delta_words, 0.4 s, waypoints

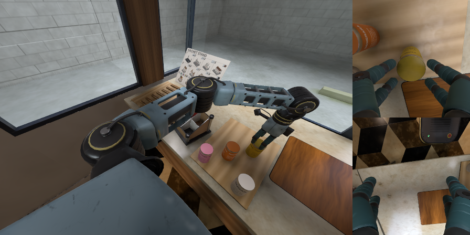R 425 227 -185, 0 100 0, -57 0 82, 112, tips 19 -66 131, 19 66 131, -19 66 131, -19 -66 131. L 379 443 295, 0 100 0, 84 0 54, 49, tips 19 33 130, 19 -32 131, -19 -33 131, -19 33 131. Base. Head 55 45. Camera 560, 0 71 71, 100 0 0

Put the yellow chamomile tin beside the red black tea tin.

R right 0 L down 24 near 1 tipaway 0 open 11t500505500i500494500m500495500r500506500 B500500500
